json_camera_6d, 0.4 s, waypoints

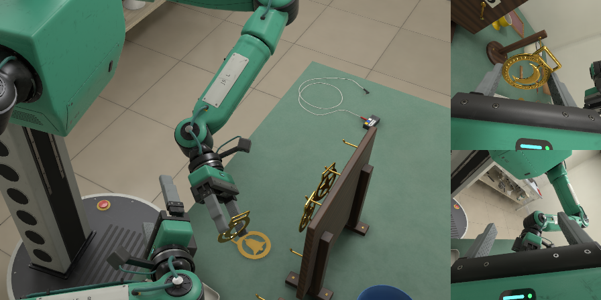R -118 97 982, -25 -60 76, 34 -79 -51, 100. L 13 150 1091, 37 84 -40, -45 -21 -87, 74. Camera 1064, 0 -70 -72
{"right": {"position": [-0.118, 0.097, 0.982], "rotation": [-0.907, -0.128, -0.402, 0.337, -0.791, -0.510], "gripper": 0.100}, "left": {"position": [0.013, 0.150, 1.091], "rotation": [0.810, -0.505, -0.298, -0.452, -0.214, -0.866], "gripper": 0.074}}

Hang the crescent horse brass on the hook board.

{"right": {"position": [-0.156, 0.081, 0.975], "rotation": [-0.905, -0.126, -0.406, 0.339, -0.790, -0.511], "gripper": 0.100}, "left": {"position": [0.087, 0.186, 1.143], "rotation": [0.761, -0.582, -0.286, -0.239, 0.157, -0.958], "gripper": 0.063}}
